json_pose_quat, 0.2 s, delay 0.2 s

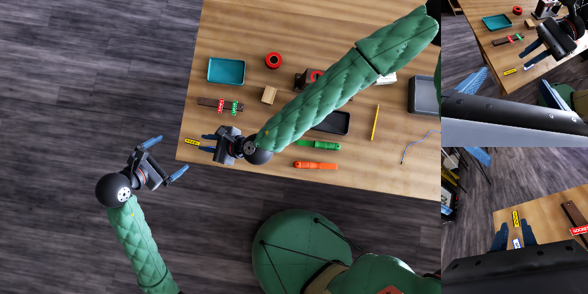R 741 25 863, 62 44 -65, 58 -82 0, 27. L 772 126 923, 1 -77 -64, -100 -1 1, 110. Camera 608 80 1804, 9 -9 -99, -66 -75 1
{"right": {"position": [0.741, 0.025, 0.863], "rotation": [0.127, -0.865, -0.275, -0.399], "gripper": 0.027}, "left": {"position": [0.772, 0.126, 0.923], "rotation": [0.301, 0.645, -0.635, 0.301], "gripper": 0.110}}

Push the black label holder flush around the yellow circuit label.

{"right": {"position": [0.718, 0.008, 0.916], "rotation": [0.126, -0.865, -0.276, -0.400], "gripper": 0.107}}
